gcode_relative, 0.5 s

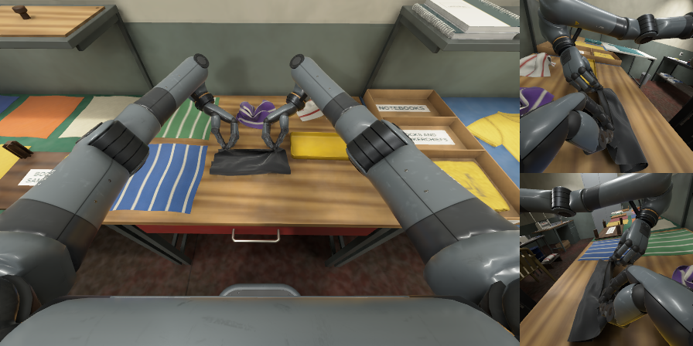R 563 -51 834, -74 0 -67, 9 99 -10, 0, tips 17 44 121, 24 57 124, 6 56 124, -13 51 121. L 562 112 835, -74 0 -68, -9 99 10, 0, tips 17 -44 121, 24 -56 124, 6 -56 124, -13 -52 121. Base. Head 0 55. Camera 122 0 1305, 57 0 -82, 0 -100 0

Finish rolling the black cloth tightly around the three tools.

T1 G91 G1 X4.0 Y-0.2 Z-0.6 A-1.7 B-1.3 C-1.8 S3.3
T1 M100 (thumb) -2.0 -20.2 7.1
T1 M100 (index) 1.0 11.8 4.1
T1 M100 (middle) 0.0 7.7 2.0
T1 M100 (ring) -0.8 6.4 0.0
T2 G91 G1 X4.0 Y1.0 Z-0.6 A2.3 B-0.6 C1.8 S3.9
T2 M100 (thumb) -2.0 19.9 6.6
T2 M100 (index) 1.0 -11.8 4.0
T2 M100 (middle) 0.0 -6.6 1.6
T2 M100 (ring) -0.9 -7.2 0.0
